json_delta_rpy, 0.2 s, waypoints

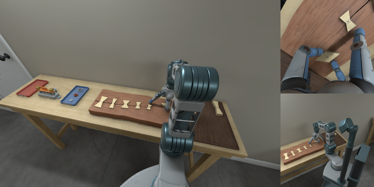R 468 -196 63, 2 0 -100, 86 -52 2, 42, tips 0 -30 157, 110 0 150, 0 31 157, -101 0 155. Base. Camera 19 137 647, 70 -23 -67, -31 -95 0

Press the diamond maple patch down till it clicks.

{"arm": {"position": {"x": 0.0, "y": 0.0, "z": 3.9}, "grip": 0.28, "thumb": {"thumb_x": 0.0, "thumb_y": -1.2, "thumb_z": 0.0}, "index": {"index_x": 6.9, "index_y": 0.0, "index_z": -4.3}, "middle": {"middle_x": 0.0, "middle_y": 1.1, "middle_z": 0.0}, "ring": {"ring_x": -14.0, "ring_y": 0.0, "ring_z": -9.0}}}
